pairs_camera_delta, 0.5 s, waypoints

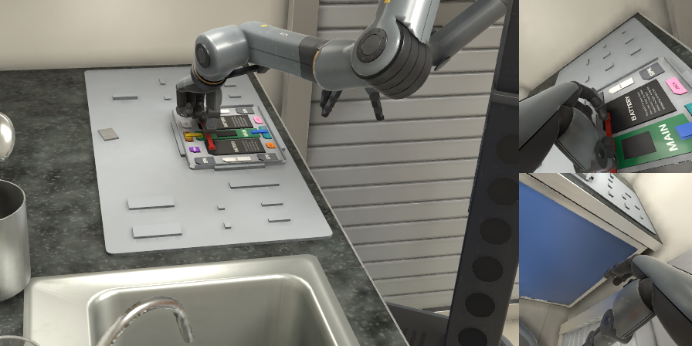R 205 -134 1901, -5 88 48, -99 -12 11, 96, tips 17 -13 122, 29 106 123, 6 107 125, -18 107 121. L -108 -87 1642, -5 88 48, 45 45 -77, 13, tips 17 -26 108, 26 -67 109, 6 -44 75, -13 -40 67. Camera 1546, 5 -88 -48

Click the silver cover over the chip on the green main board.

R: position x=+1 y=+0 z=+0 thumb thumb_x=+0 thumb_y=+0 thumb_z=+0 index index_x=+0 index_y=+0 index_z=+0 middle middle_x=+0 middle_y=+0 middle_z=+0 ring ring_x=+0 ring_y=+0 ring_z=+0 | L: position x=+2 y=-21 z=-11 rotation rx=+0.0 ry=+0.0 rz=+0.1 grip=+1 thumb thumb_x=+0 thumb_y=+0 thumb_z=+0 index index_x=+0 index_y=-1 index_z=+0
